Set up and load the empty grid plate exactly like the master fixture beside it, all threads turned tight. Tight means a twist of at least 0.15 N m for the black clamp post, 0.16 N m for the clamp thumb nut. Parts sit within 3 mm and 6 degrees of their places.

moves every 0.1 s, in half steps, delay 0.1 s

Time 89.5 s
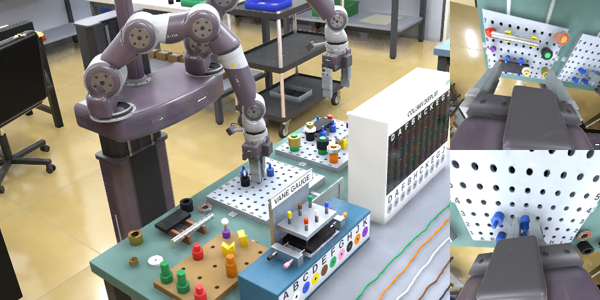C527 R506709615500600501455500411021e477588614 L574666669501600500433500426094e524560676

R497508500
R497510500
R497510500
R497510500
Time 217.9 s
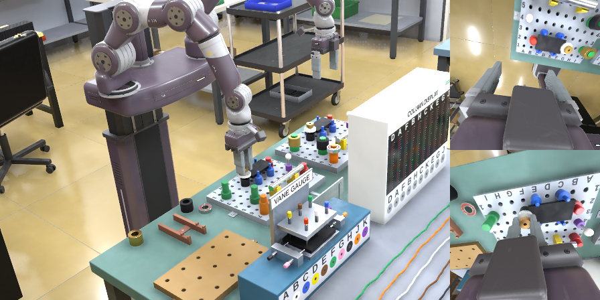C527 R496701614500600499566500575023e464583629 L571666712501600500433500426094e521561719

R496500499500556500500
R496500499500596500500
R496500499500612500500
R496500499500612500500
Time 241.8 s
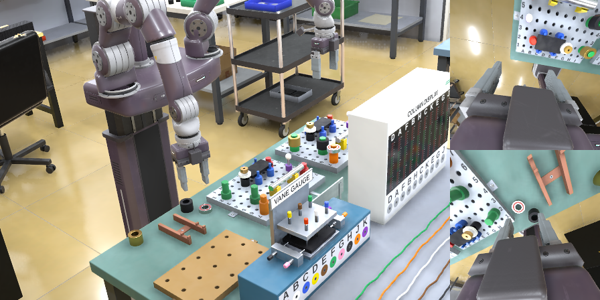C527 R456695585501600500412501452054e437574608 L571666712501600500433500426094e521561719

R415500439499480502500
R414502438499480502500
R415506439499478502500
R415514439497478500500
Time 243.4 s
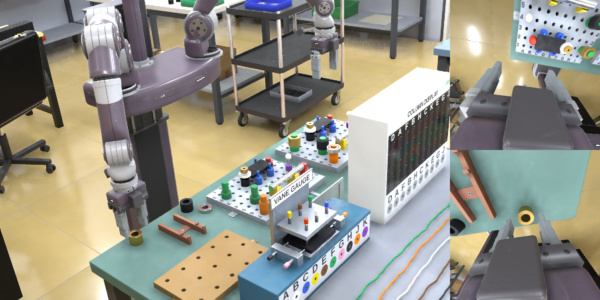C527 R420708558500600499433500426054e415589589 L571665712501600500433500426094e521561719

R498534499
R499528502
R499514502
hold
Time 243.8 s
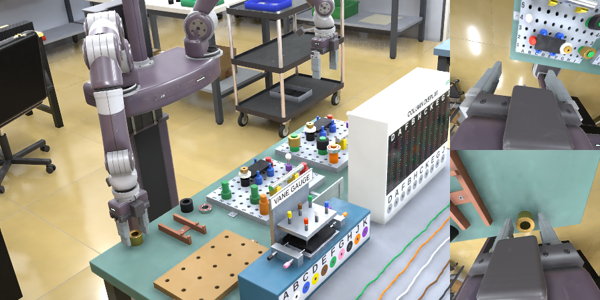C527 R420715558500600500433500426054e415595587 L571665712501600500433501426094e521561719

hold
R499498502500498500479
hold
hold
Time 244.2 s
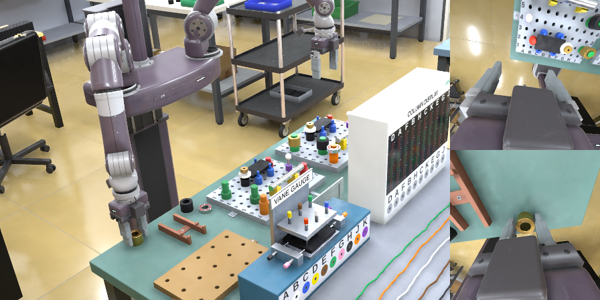C527 R420715558500600500433500426036e415595587 L571665712501600500433500426094e521561719

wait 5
R500498503
hold
hold
hold
R499480502
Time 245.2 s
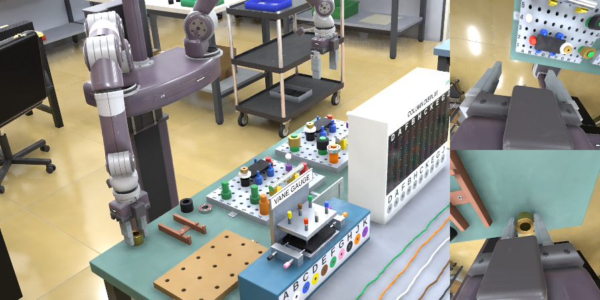C527 R420715558500600499433500426036e415594587 L571665712501600500433501426094e521561719

R502460504
R515440513
R531428522
R550432536
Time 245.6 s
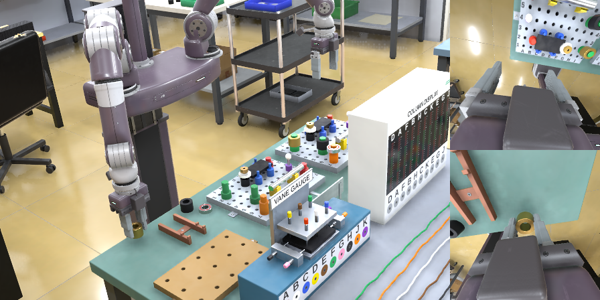C527 R422706560500600499433499426036e417584592 L571665712501600500433501426094e521561719

R568446549
R579462554
R584476558503502500500
R586486559
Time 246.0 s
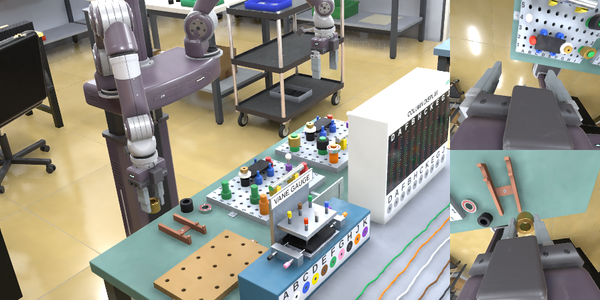C527 R438695570500600499433499426036e428575601 L571666712501600500433501426094e521561719

R587492560
R587496560
R586498559
R586500559
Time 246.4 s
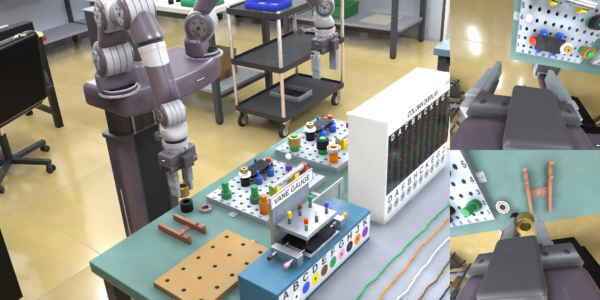C527 R458694583500600500432499426036e440574610 L571666712501600500433501426094e521561719

R586500559502500497500
R579500554
R568500546
R547506534
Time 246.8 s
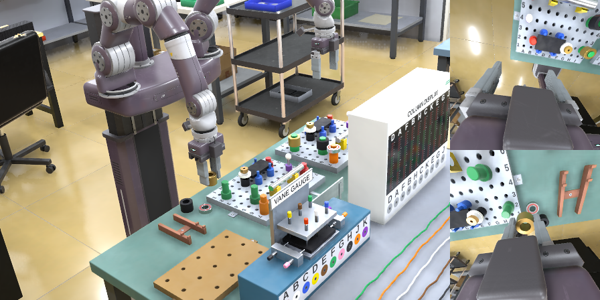C527 R476694595500600500432500426036e451576617 L571666712501600500433500426094e521561719

R526512519
R510508507
hold
R497498500
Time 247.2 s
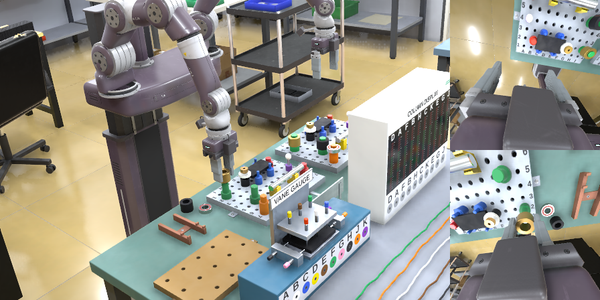C527 R481696598501600501433501426036e453577618 L571666712501600500433500426094e521561719

hold
R499500502
R500504500
R498506499
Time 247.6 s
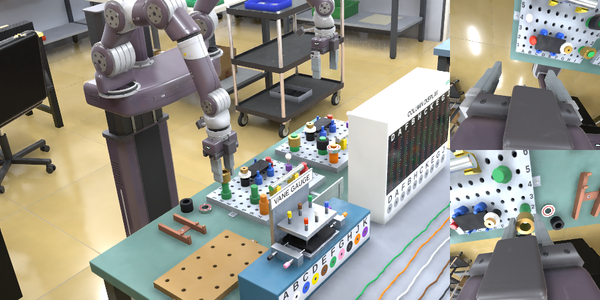C527 R482697598501600501433501426036e454578618 L571666712501600500433500426094e521561719

R498508499
R497508500
R497508500
R497506500
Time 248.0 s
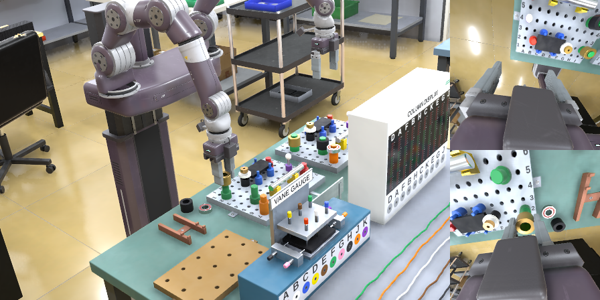C527 R481699598501600501433501426036e454580618 L571666712501600500433500426094e521561719

R497506500
R497508500
R497508500
R497508500
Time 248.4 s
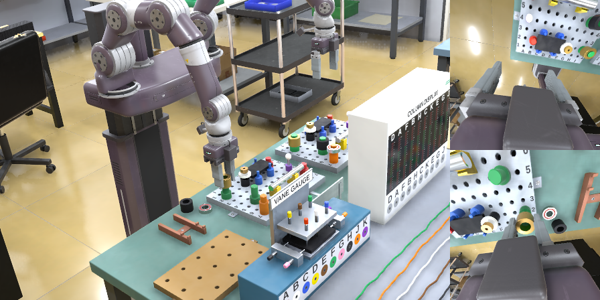C527 R481701598501600501432501426036e455581617 L571666712501600500433500426094e521561719

R498508499
R498506499
R497506500
R497508500
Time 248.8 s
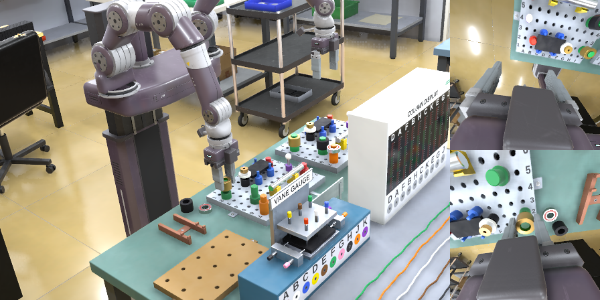C527 R481703598501600501432501426036e456583617 L571666712501600500433500426094e521561719

R497508500
R497506500
R499506502
R499508502500500500510
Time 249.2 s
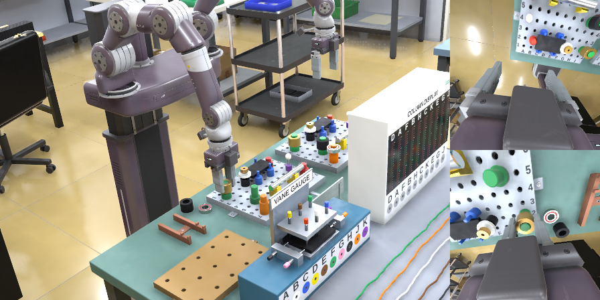C527 R482705598501600501432501426036e456585616 L571666712501600500433500426094e521561719

hold
R497500500
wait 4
R497500498
hold
R497498500
